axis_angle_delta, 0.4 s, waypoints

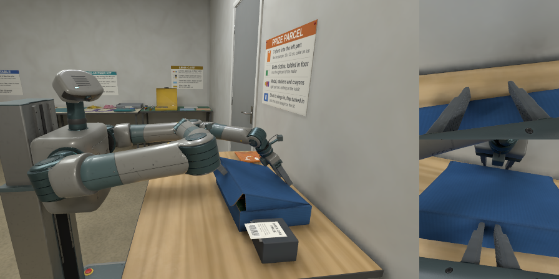R 620 32 904, 66 3 -75, 5 -100 0, 21. L 920 48 844, 60 3 -80, 5 -100 0, 79. Base. Camera 437 -907 1302, 12 96 -26, 99 -12 1

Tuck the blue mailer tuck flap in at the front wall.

right position: 1.6 -0.2 -0.2; rotation: 0.32 -0.76 -0.57 0.8
left position: -0.7 -0.2 -0.5; rotation: -0.18 0.98 0.05 2.0; gripper: 7.9
base: 0.0 0.0 0.0
